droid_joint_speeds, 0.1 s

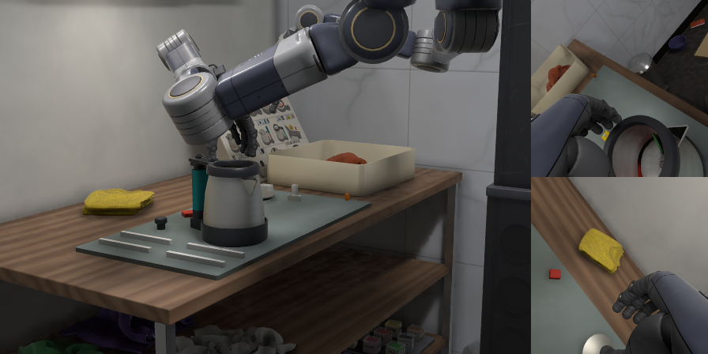R joints 52 80 -75 85 73 -67 8, 590 -236 252, 0 0 -100, 92 38 0, 41, tips 15 19 124, 21 75 126, 4 75 126, -12 75 122, -28 77 109. L joints 25 67 -67 74 94 -87 -64, 482 34 191, 0 0 -100, 31 95 0, 82, tips 15 2 124, 21 -95 126, 4 -95 125, -13 -96 122, -28 -96 107. Torso joints 674. Base. Camera -445 1311 456, 54 -82 -20, -83 -55 -1

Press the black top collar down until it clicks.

[0.00, 0.00, 0.00, 0.00, 0.00, 0.00, 0.00, 0.56, 0.000, 0.000, 0.000, 0.000, 0.000, 0.000, 0.000, 0.000, 0.000, 0.000, 0.000, 0.000, 0.000, 0.000, 0.000, 0.04, -0.04, 0.00, 0.07, -0.02, 0.04, 0.00, 0.15, 0.000, 0.000, 0.000, 0.000, 0.000, 0.000, 0.000, 0.000, 0.000, 0.000, 0.000, 0.000, 0.000, 0.000, 0.000, 0.000, 0.000, 0.000, 0.00]
